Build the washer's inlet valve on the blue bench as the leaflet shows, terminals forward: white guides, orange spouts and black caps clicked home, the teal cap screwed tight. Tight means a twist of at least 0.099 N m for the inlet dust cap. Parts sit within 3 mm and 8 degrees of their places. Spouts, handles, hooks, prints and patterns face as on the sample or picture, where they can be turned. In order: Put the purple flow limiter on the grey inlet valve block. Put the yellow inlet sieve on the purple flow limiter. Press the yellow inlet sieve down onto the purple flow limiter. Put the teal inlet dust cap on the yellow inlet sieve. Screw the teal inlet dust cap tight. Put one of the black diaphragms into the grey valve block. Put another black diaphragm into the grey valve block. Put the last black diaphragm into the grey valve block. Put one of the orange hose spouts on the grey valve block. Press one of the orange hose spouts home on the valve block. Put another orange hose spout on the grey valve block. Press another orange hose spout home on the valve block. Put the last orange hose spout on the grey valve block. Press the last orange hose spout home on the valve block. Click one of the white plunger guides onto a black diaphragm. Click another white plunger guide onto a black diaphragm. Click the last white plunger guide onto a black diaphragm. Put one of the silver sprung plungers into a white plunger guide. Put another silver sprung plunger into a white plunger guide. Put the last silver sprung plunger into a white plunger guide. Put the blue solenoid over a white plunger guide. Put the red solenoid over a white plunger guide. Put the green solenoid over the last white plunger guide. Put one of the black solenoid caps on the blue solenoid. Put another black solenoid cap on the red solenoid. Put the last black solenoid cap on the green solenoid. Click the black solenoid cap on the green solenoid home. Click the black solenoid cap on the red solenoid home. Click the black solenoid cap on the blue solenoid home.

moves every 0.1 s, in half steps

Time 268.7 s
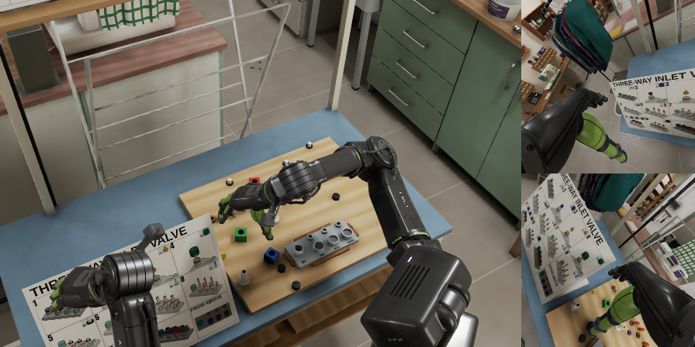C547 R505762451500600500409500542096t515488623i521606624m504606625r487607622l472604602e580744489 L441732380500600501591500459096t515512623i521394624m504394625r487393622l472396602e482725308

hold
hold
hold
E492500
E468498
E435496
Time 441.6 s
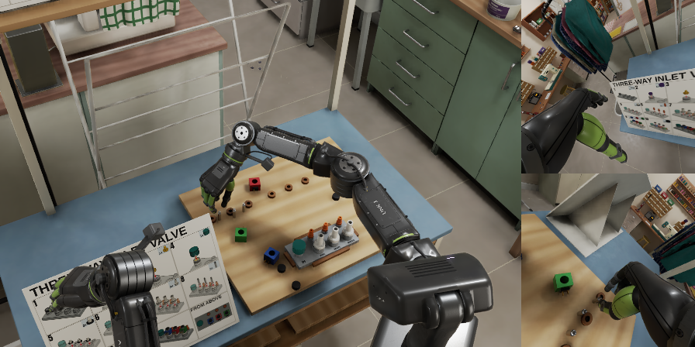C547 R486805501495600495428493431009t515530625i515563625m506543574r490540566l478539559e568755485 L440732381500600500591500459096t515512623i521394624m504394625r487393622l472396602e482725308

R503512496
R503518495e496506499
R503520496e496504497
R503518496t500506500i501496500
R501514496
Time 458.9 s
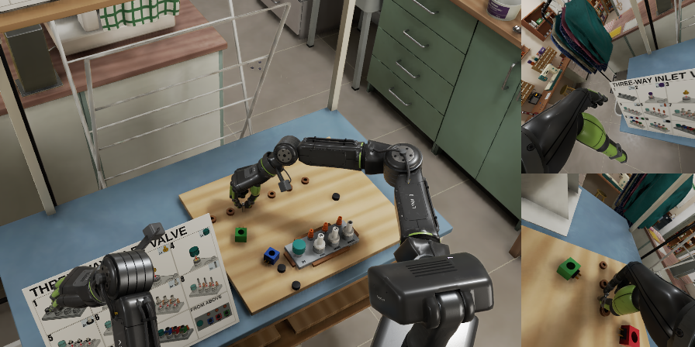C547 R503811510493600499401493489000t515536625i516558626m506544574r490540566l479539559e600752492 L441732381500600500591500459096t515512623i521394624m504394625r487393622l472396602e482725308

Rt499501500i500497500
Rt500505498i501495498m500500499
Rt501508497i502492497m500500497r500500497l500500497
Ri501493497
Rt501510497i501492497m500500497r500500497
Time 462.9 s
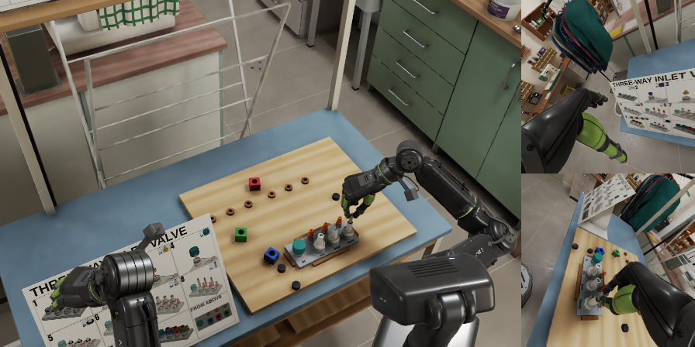C547 R574793487492600498401491488000t516537625i516556626m506544564r490543557l478542552e657784462 L441732381500600500591500459096t515512623i521394624m504394625r487393622l472396602e482725309

R502514498499500504500
R502518498
R500518498
R500516498
hold
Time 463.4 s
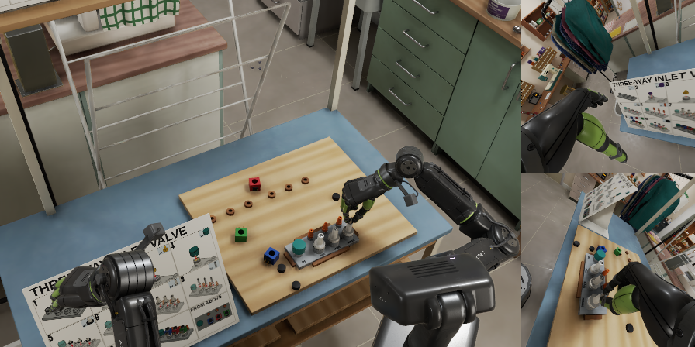C547 R574798488491600498401490488000t516537625i516556626m506544564r490543557l478542552e659786459 L441732381500600500591500459096t515512623i521394624m504394625r487393622l472396602e482725309

hold
hold
R500498498t501504499i501496499
R500500498t499500500i500499500
Rt500498500i500502500
Rt500496500i499504500
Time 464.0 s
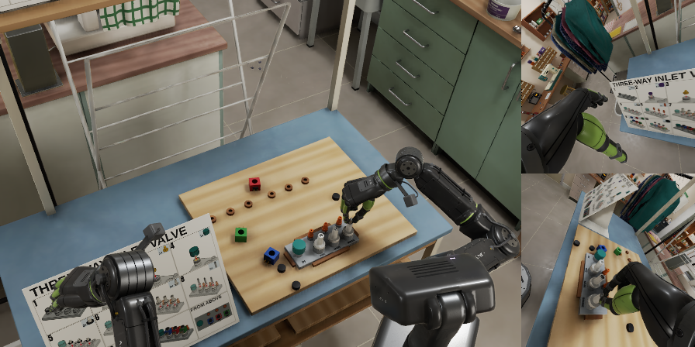C547 R574798488491600498401490488000t515536625i516557626m506544564r490543557l478542552e659786459 L441732380500600500591500459096t515512623i521394624m504394625r487393622l472396602e482725309

Rt500494499i499507499m500500502r500500502l500499502
R501496496r500498504l500498504
R501490496t500497500i500503500m500499507r500500504l500500503
R498480498r500498506l500500503
R496464497500502500500t500501500i500499500m500501504l500500503e491494514
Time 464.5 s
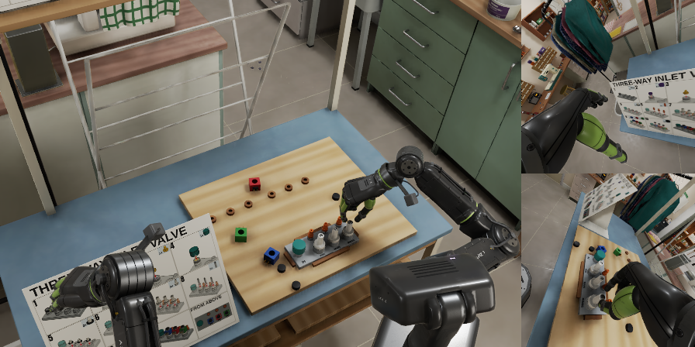C547 R574796487490600498401490488009t515530625i515564626m506543570r490542562l478541556e658785460 L441732380500600500591500459096t515512623i521394624m504394625r487393622l472396602e482725309

R491454494500504500500t500495500i500504500m500500502l500500502e485490521
R476458489500510500500t500489500i500511500m500500502r500500502
R457470483500516498500m500500502l501500501
R435490476500524498500m500500502
R420506471499532496500
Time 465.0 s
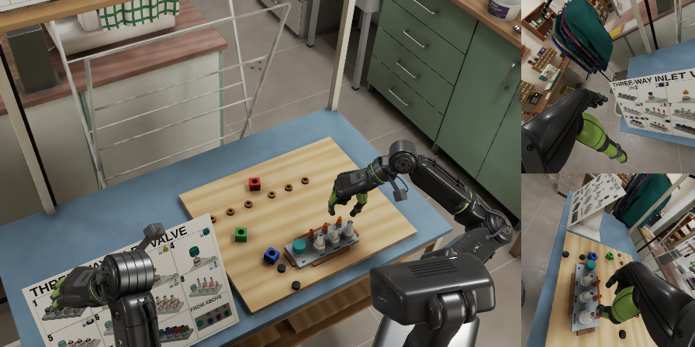C547 R565788485491600499400491500024t515520625i515574626m506544573r490540566l478540558e655780467 L441732380500600500591500459096t515512623i521394624m504394625r487393622l472396602e482725309

R409516465499536496500l500499501e468458546
R405520464500538498500e448452555
R405522464502538498500
R407522465502538498500
R407522465500538498500
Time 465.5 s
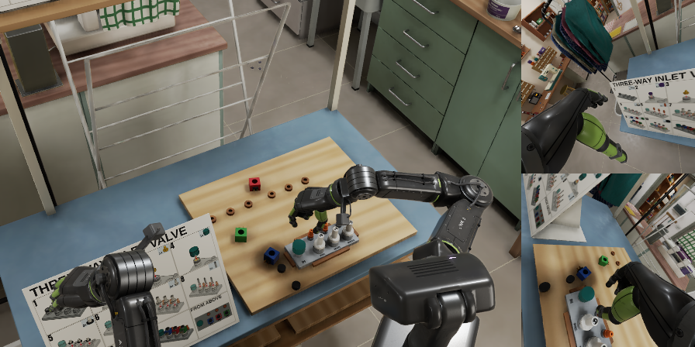C547 R541794476495600501406495533025t515519625i515575626m506543574r490540566l478539559e639765482 L441732381500600500591500459096t515512623i521394624m504394625r487393622l472396602e482725309

R411524467500536498500
R426530473502530500500
R443534478502524500500
R468536485500516500500
R486534491
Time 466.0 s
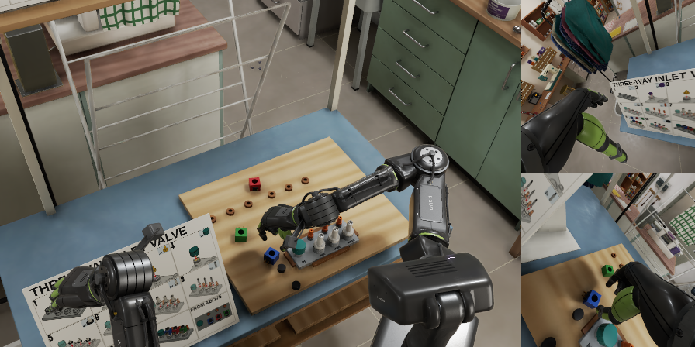C547 R523803470498600502417497555025t515519625i515575626m506543574r490540566l478539559e613752491 L440732380500600500591500459096t515512623i521394624m504394625r487393622l472396602e482725309

R497526495
R500518498
R502508498
hold
hold
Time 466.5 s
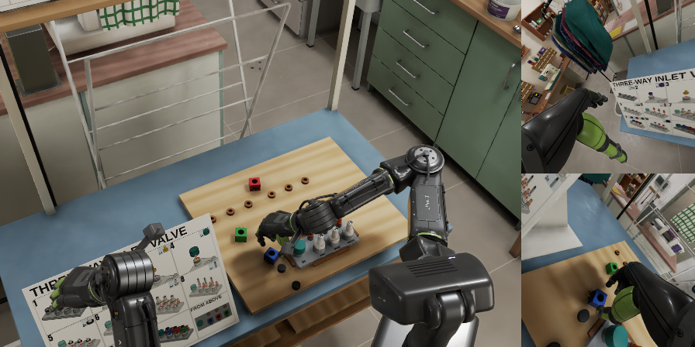C547 R522808470497600502417497556025t515519625i515575626m506543574r490540566l478539559e612752491 L441732381500600500591500459096t515512623i521394624m504394625r487393622l472396602e482725308

R500502498
R500508498500502500500
R502516498
R503520496t500506500i500494500
R502518498
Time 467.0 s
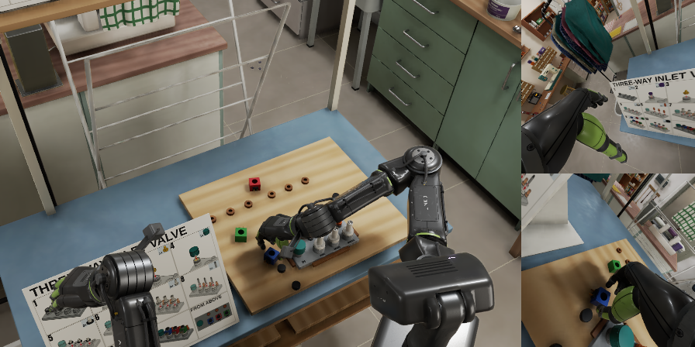C547 R522812470497600502418497557021t515522625i515572626m506543574r490540566l478539559e612753491 L440732381500600500591500459096t515512623i521394624m504394625r487393622l472396602e482725309

R500512498t500506500i500493500
Rt500506500i500493500
Rt500501500i500493500
Rt500506498i500493498r500500499
Rt501513496i502487496m500500497r500500497l501500498
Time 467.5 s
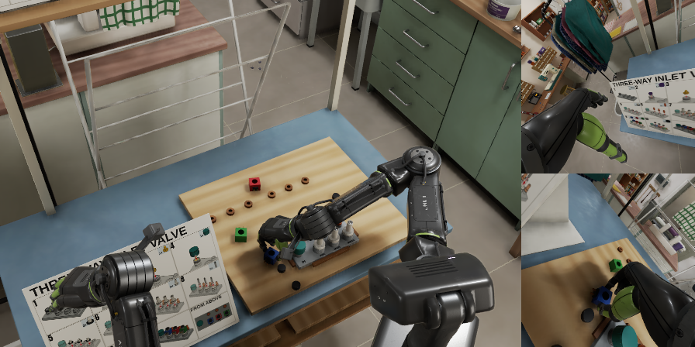C547 R522813470497600502418497557016t515524625i515566626m507543574r490540566l478539559e611754491 L440732380500600500591500459096t515512623i521394624m504394625r487393622l472396602e482725309

Rt502520494i503484494
Rm500500497r500500497l501501497
Rt501519495i502483494m500500497r500500497
Rm500500497r500500497l501500498
Rm500500497r500500497l500500498
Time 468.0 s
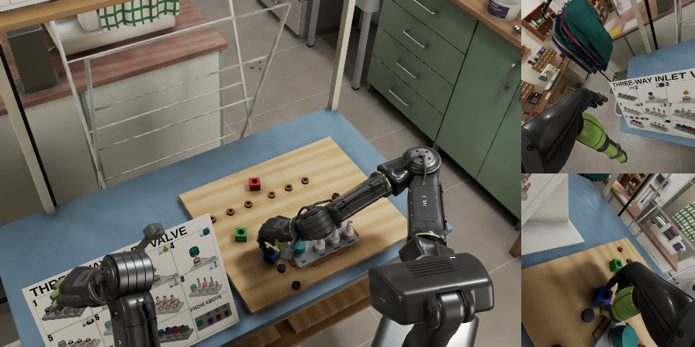C547 R522813470497600502418497557014t515526624i515566625m507544569r490540561l479540555e611754491 L441732381500600500591500459096t515512623i521394624m504394625r487393622l472396602e482725309

hold
Rm500500497r500501497l500500498
R502488498
R503478496t502518495m500500497r500501498l500501498
R501462496
R500446498m500501498r500501498l500501498
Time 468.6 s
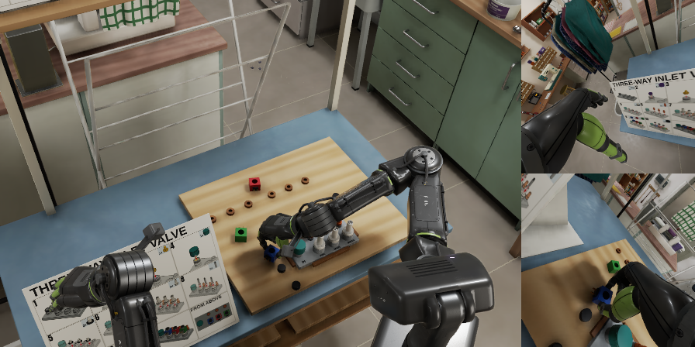C547 R522809470497600501418497557014t515526624i515566625m507544565r490541558l478541552e612753491 L441732381500600500591500459096t515512623i521394624m504394625r487393622l472396602e482725308

R500432498502498500500e505478497
R506430499502494500500
R516436499500484500500m500501499r499502499l500501500
R528448504500474500500
R542464507500458498500
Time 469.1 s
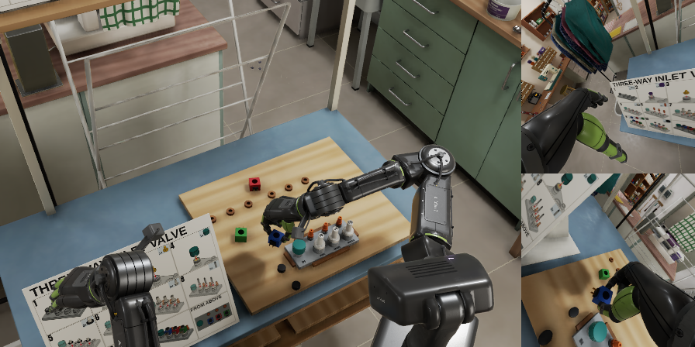C547 R525793470497600502412496547015t515526624i515566625m507545563r490543556l478542551e619752490 L440732380500600500591500459096t515512623i521394624m504394625r487393622l472396602e482725309

R554478507498446498500
R562484509498438498500
R563488511500436500500
R563488509500434500500
R562490509500434500500
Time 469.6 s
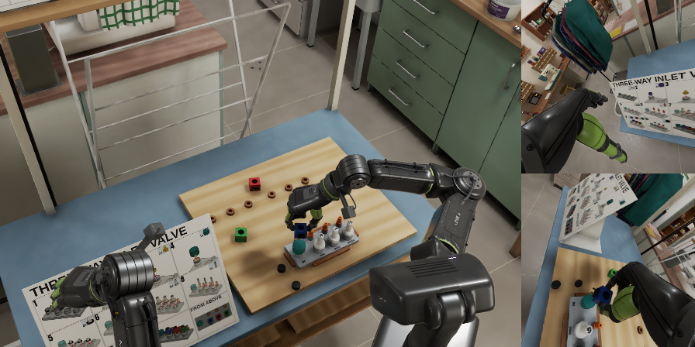C547 R541789473497600500400497494015t515526624i515566625m507545563r490543556l478542551e638764482 L441732381500600500591500459096t515512623i521394624m504394625r487393622l472396602e482725309

R558494508500438498500e522528484
R552500507498444498500
R540508504498458498500
R528516502500474500500
R515516499500486500500
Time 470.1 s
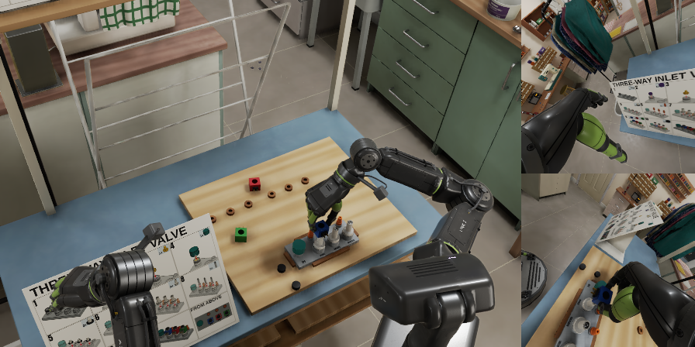C547 R553791475497600499412497453015t515526624i515566625m507545563r490543556l478542551e643769479 L440732381500600500591500459096t515512623i521394624m504394625r487393622l472396602e482725309

R505512497
R500506498
hold
hold
hold
R503500496
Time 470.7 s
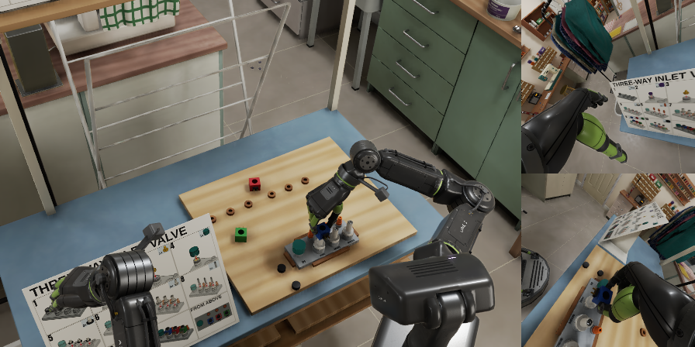C547 R554793476498600498413497451015t515526624i515566625m507545563r490543556l478542551e643770478 L440732381500600500591500459096t515512623i521394624m504394625r487393622l472396602e482725309

R502502498
R500504498502502500500
R500508500
R502514498
R502518498
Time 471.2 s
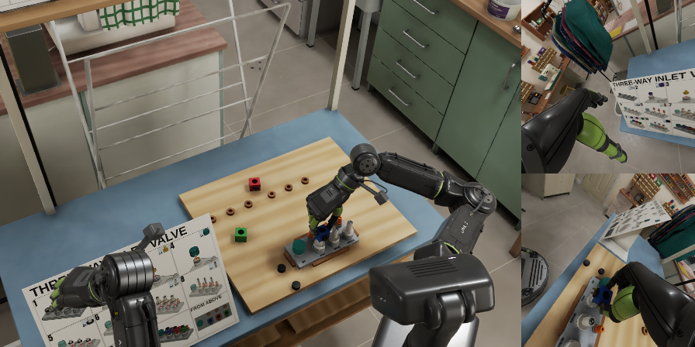C547 R554796476498600499412497452015t515526624i515566625m507545563r490543556l478542551e644770478 L441732381500600500591500459096t515512623i521394624m504394625r487393622l472396602e482725309

R501522496
R501526496
R500524498
R502518498
hold
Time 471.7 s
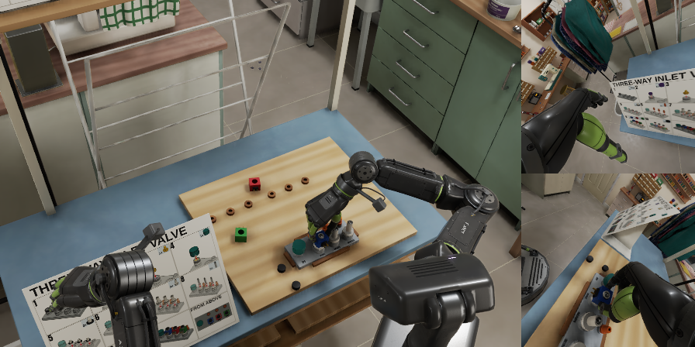C547 R554802476498600499412497452015t515526624i515566625m507545563r490543556l478542551e646771477 L441732381500600500591500459096t515512623i521394624m504394625r487393622l472396602e482725309

R501500496
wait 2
R500498498t501514497i502487497
Rt500505499i500496499
Rt500499500i500501500
R501498496t500497500i500503500
Rt500496500i500503500
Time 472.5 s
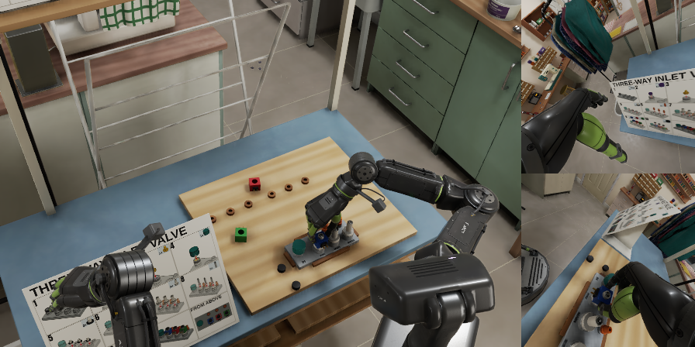C547 R554802476498600499412497452018t515524624i515569625m507545563r490543556l478542551e646771476 L441732381500600500591500459096t515512623i521394624m504394625r487393622l472396602e482725309

hold
R502490498i500502500m500499503r500499502l500499501
R502478498m500499506r501496504l501498505
R498464500i500501500r500499505l500499503
R495456505t500497500i500503500m500500506r500499503l501498505
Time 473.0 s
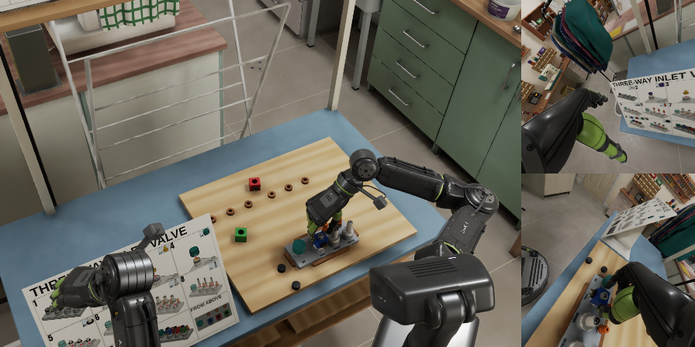C547 R554800476498600499412497452022t515521624i515571625m507544567r490541559l478541554e645770477 L441732381500600500591500459096t515512623i521394624m504394625r487393622l472396602e482725309

R483458521500504500500i500503500m500500505r500501504l500500503
R470468537500508500500t500498500m500499505l500500502
R456488556500510500500i500501500r500501503l500500502
R445506570500512500500r500500502
R439516579502514500500
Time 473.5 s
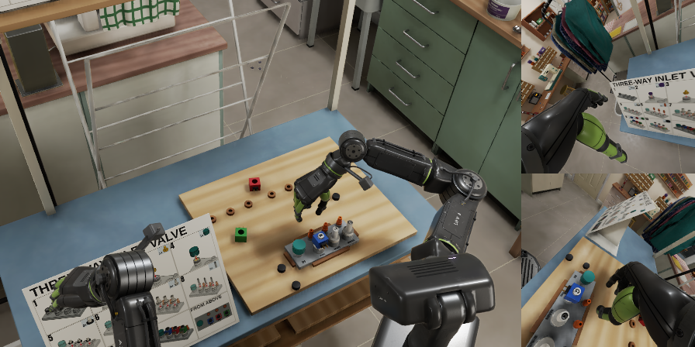C547 R544793488498600498409497458025t515519624i515574625m507543574r490542564l478540558e636763483 L441732381500600500591500459096t515512623i521394624m504394625r487393622l472396602e482725309

R436520581502516500500r500499501
R436520583502516500500r500499501l501500501
R436520583502516500500
R436520585502516502500l501499501e423462519
R436522585502516502500r500500501
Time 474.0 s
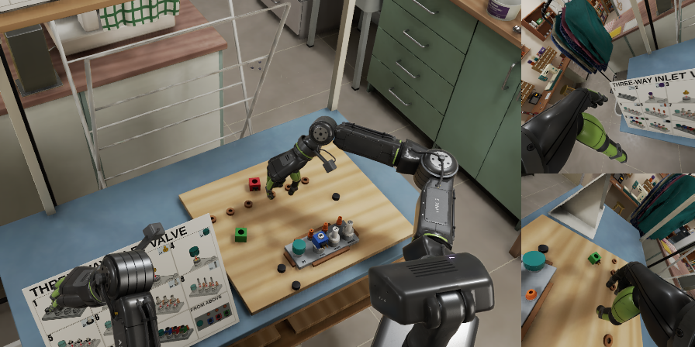C547 R527799511497600498404497471025t515519624i515575625m507543574r490540566l479539560e618753490 L441732381500600500591500459096t515512623i521394624m504394625r487393622l472396602e482725308

R438520585502516500500
R441524578502514500500
R448520565502512502500
R461520549502510500500
R477516530502508500500
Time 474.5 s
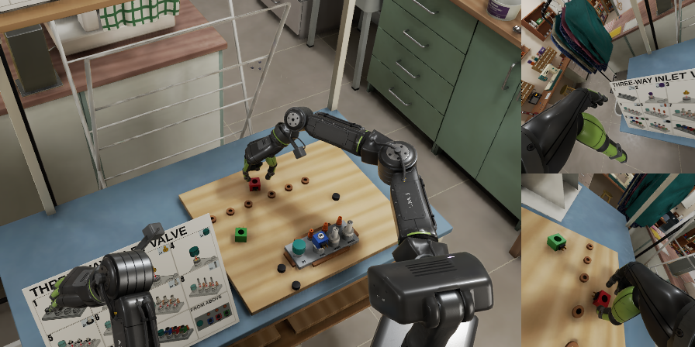C547 R512805531497600499401497483025t515519624i515575625m507543574r490540566l479539560e595751492 L440732381500600500591500459096t515512623i521394624m504394625r487393622l472396602e482725308

R491510513
R499504504
R500500498
hold
hold
R501500496
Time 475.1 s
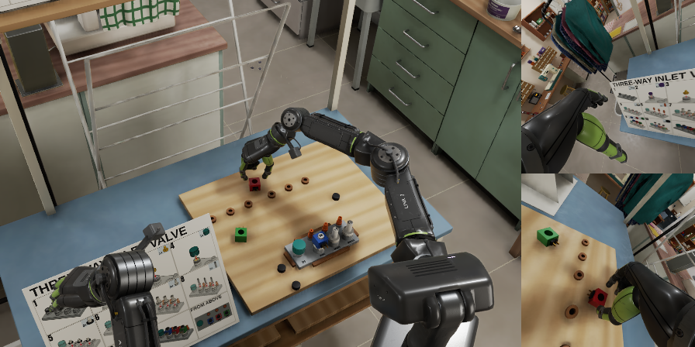C547 R510807533497600499401497485025t515519624i515575625m507543574r490540566l479539560e592752492 L441732381500600500591500459096t515512623i521394624m504394625r487393622l472396602e482725308

R499506496
R499516496
R500520498t500505500i500495500
R500518498
R501510496t500505500i500495500
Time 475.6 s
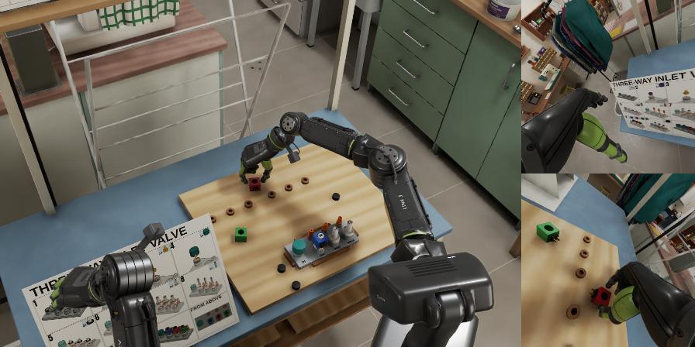C547 R510811533497600499401497485020t515522624i515571626m507543574r490540566l479539560e591754492 L440732381500600500591500459096t515512623i521394624m504394625r487393622l472396602e482725308

R501504496t500504500i500494500
Rt500504500i500494500
Rt500504500i500499500
Rt501505499i501494498r500500499l500500499
Rt501512497i502488496m500500497r500500497l500500498
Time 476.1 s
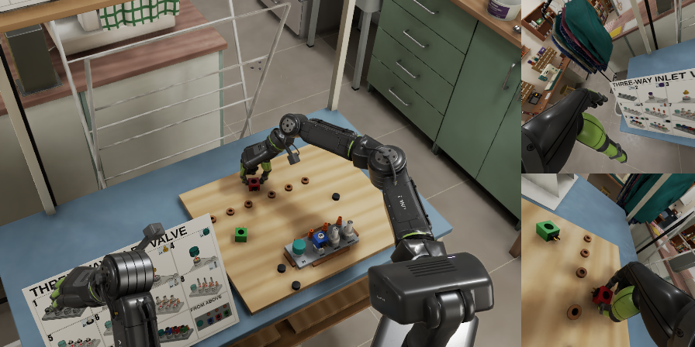C547 R510812533497600500401497485015t515525625i515567625m507543574r490540566l479539559e591754492 L441732381500600500591500459096t515512623i521394624m504394625r487393622l472396602e482725308

Rt502516495i503482494l501500497
Rt501517495i502483495m500500497r500500497
R503496496m500500497r500500497l501501497
Rm500500497r500500497e496496499
Rm500500497r500500497l500500498
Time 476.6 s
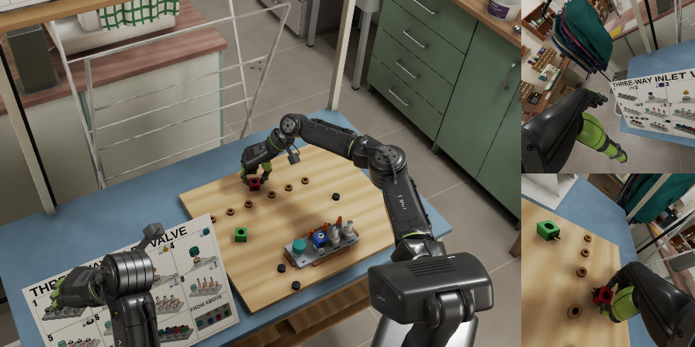C547 R510813533497600500401497485014t515526624i515566625m507543569r490540561l479540555e591754492 L441732381500600500591500459096t515512623i521394624m504394625r487393622l472396602e482725308

Rm500500497r500500497l500500498
R501494496
R501488496m500500497r500501497l500501498
R505480495
R516470483500498500500
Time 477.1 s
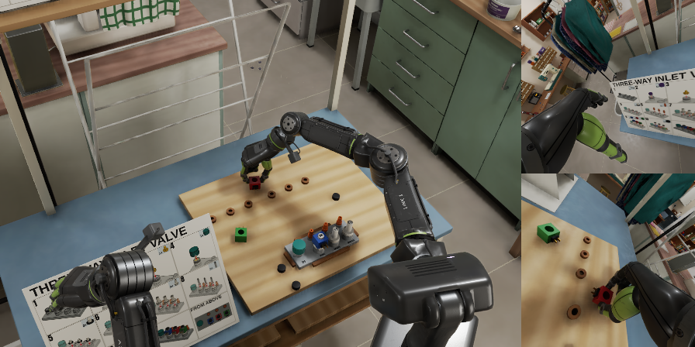C547 R510810532497600500401497485014t515526624i515566625m507543565r491541557l479540552e592753492 L440732381500600500591500459096t515512623i521394624m504394625r487393622l472396602e482725308

R529462469500494500500m500501498r499501499l500501499
R547458452500490500500
R562460439500488500500
R574464429500488500500r500501499l500501499e596504491
R577468424500486498500e593514486
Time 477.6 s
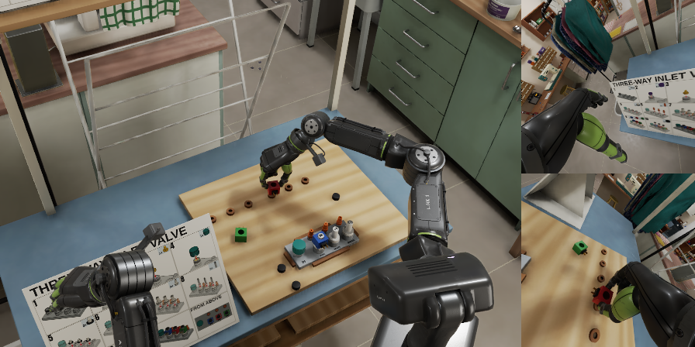C547 R525801518497600500403497475015t515526624i515566625m507544563r490542556l478542551e612751491 L441732381500600500591500459096t515512623i521394624m504394625r487393622l472396602e482725308

R577470422498484498500
R577470424498484498500
R579468424498484500500
R579468422498484500500
R579468422498484498500
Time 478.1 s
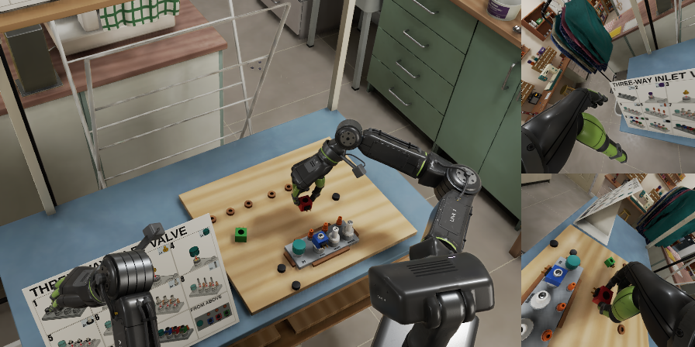C547 R546794498497600500408497462015t515526624i515566625m507544563r490542556l478542551e634762484 L441732381500600500591500459096t515512623i521394624m504394625r487393622l472396602e482725308

R577470424498484498500e552548468
R572476429498486498500e543548468
R564484436498488498500e535540470
R549496451498490498500e528530475
R533508468496492497500
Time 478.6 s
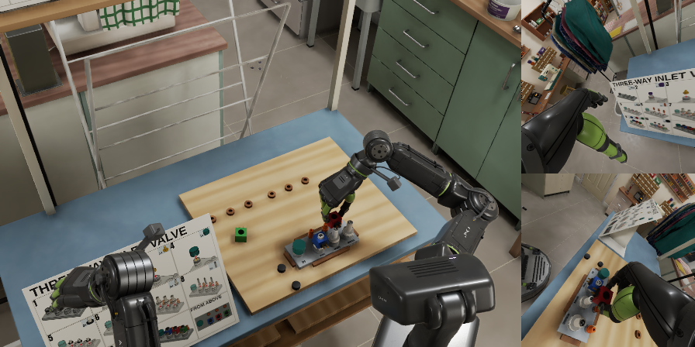C547 R562790482498600500412498452015t515526624i515566625m507544563r490542556l478542551e646773476 L441732380500600500591500459096t515512623i521394624m504394625r487393622l472396602e482725309

R518512483
R507512493
hold
R500500498
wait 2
R501500496
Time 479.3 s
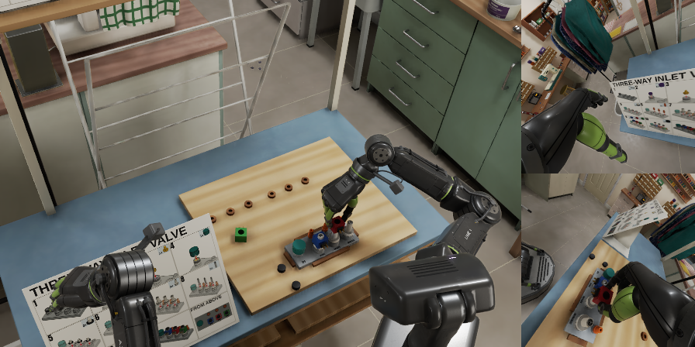C547 R564793481499600498413499451015t515526624i515566625m507544563r490542556l478542551e648775474 L441732381500600500591500459096t515512623i521394624m504394625r487393622l472396602e482725309

R500502498500498502500
R502506498
R502512498
R502520498502498500500
R502526498
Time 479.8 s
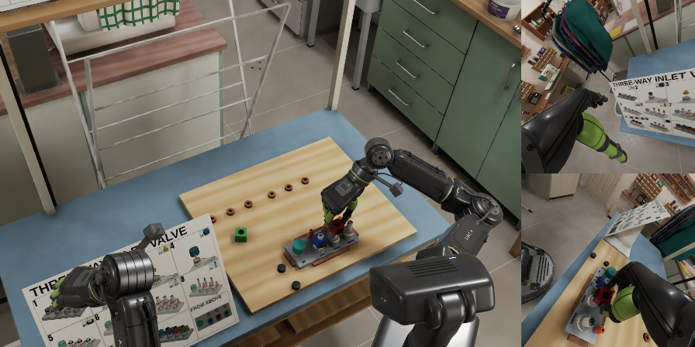C547 R564796481499600498414498450015t515526624i515566625m507544563r490542556l478542551e649775473 L441732381500600500591500459096t515512623i521394624m504394625r487393622l472396602e482725309

R501524496
R501516496
R500506498
R500500498
hold
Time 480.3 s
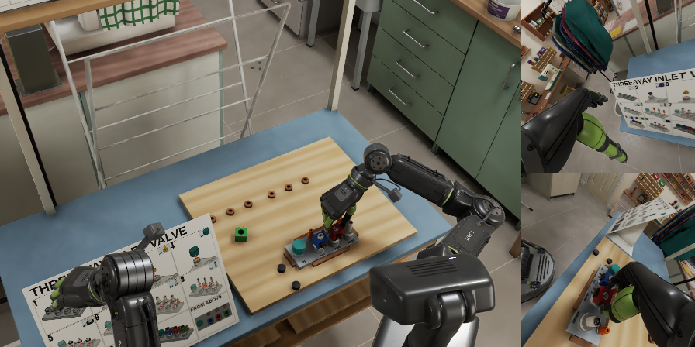C547 R564801481498600499414498449015t515526624i515566625m507544563r490542556l478542551e650776472 L441732381500600500591500459096t515512623i521394624m504394625r487393622l472396602e482725309

hold
R501498496t500508498i501491498
R501500496t500499500i500499500
Rt500498500i500502500
Rt500497500i500504500
hold
R502496498
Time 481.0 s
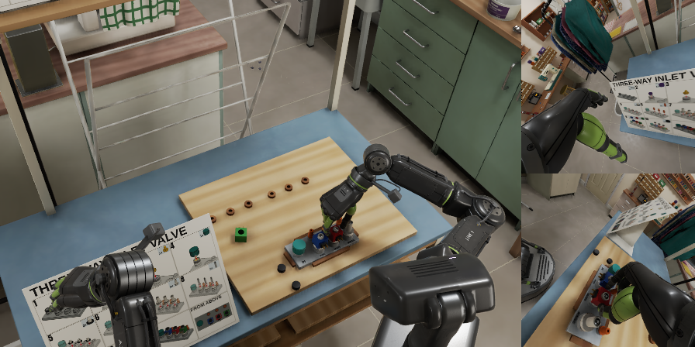C547 R564801481498600499414498449020t515523624i515570625m507544563r490542556l478542551e650776472 L441732381500600500591500459096t515512623i521394624m504394625r487393622l472396602e482725309

R502488498m500500502r500499502l500499501
R500480498i500501500m500499504r500498502
R496466497m500500506r500499506l501498505e492498509
R490456498500502500500t500497500i500504500m499500506r500499505l500499503e485492515
R474460499500508500500m499500506l501498504e477484522
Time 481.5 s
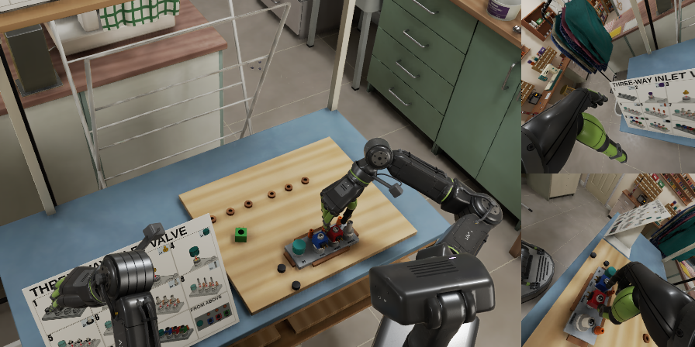C547 R563795481498600499414498450022t515522624i515572625m507544569r490541561l478540555e648775474 L441732381500600500591500459096t515512623i521394624m504394625r487393622l472396602e482725309

R453472501500512500500m500499505r500500502l501498503
R430494504500518500500r500500502
R411514504500522500500m500500502r500500502l500500502
R401526504502524502500r500500502
R397530505502524502500r500500502
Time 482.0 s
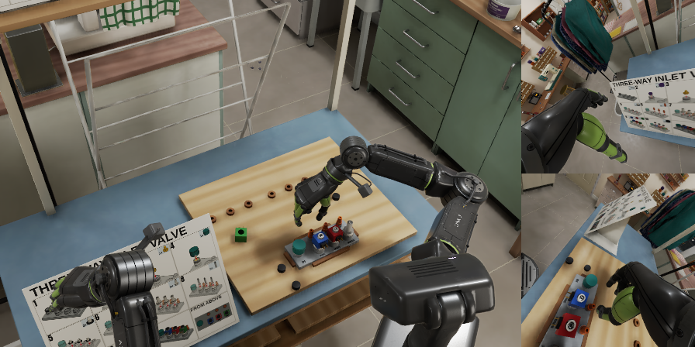C547 R543795483498600499406498465025t514519624i515575625m506543574r490540564l479538558e637764483 L440732381500600500591500459096t515512623i521394624m504394625r487393622l472396602e482725309

R395530505502526502500l500501501
R395530505502526502500
R395530505502526502500e415452525
R399530506504526503500e408454520
R407526505504524503500e414460513
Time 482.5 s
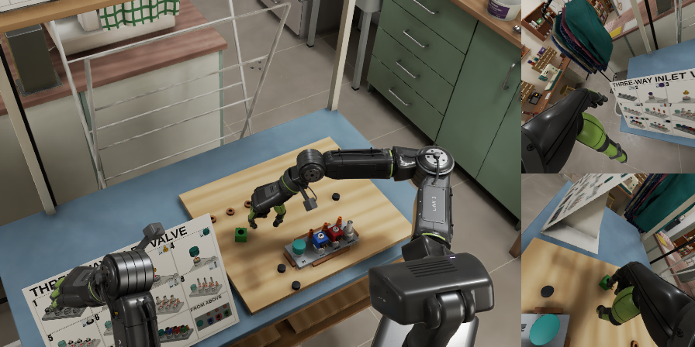C547 R515803485498600500401498488025t514519624i515575625m506543574r490540566l478539559e615751490 L440732381500600500591500459096t515512623i521394624m504394625r487393622l472396602e482725309

R422524504502520502500
R444516503502514502500
R465510501502510502500
R486502499
hold
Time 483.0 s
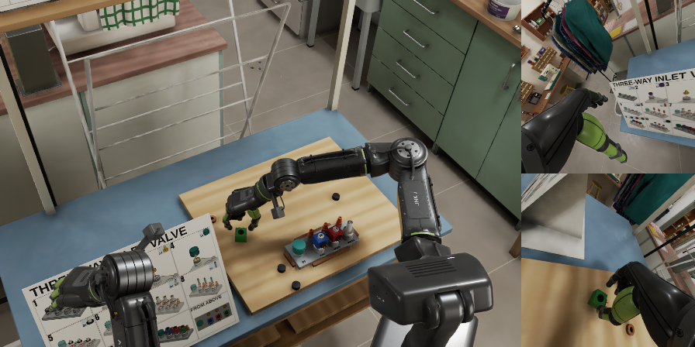C547 R501807486497600500400497499025t514519624i515575625m506543574r490540566l478539559e602747491 L440732381500600500591500459096t515512623i521394624m504394625r487393622l472396602e482725308

R500498498
hold
hold
R503502496
R503508496500502500500
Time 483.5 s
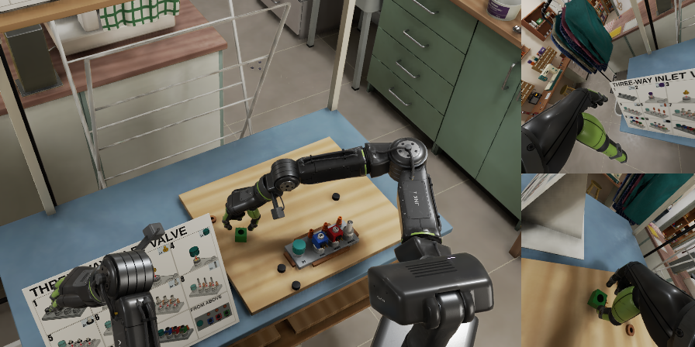C547 R501808486496600500400496499025t514519624i515575625m506543574r490540566l478539559e602747491 L440732381500600500591500459096t515512623i521394624m504394625r487393622l472396602e482725308

R503518496
R503522496500502500500t500504500i500495500
R501520496
R500512498t500504500
R500504498t500503500i500495500
